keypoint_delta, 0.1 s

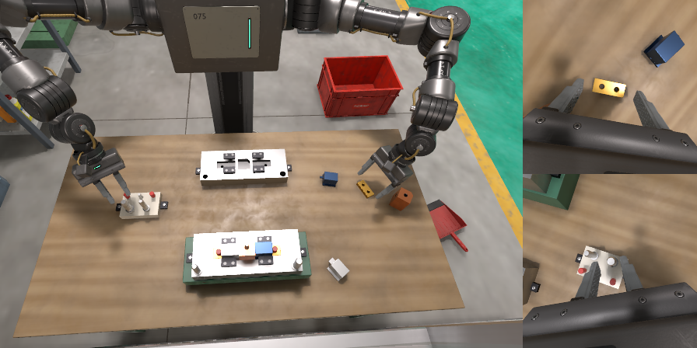R -370 726 339, 28 87 -42, -83 0 -55, 34. L 376 792 422, -32 93 -16, -45 0 89, 84. Camera 836, 3 87 49, 100 -3 0

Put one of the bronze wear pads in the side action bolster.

R500500500 L500504500499499499500499499
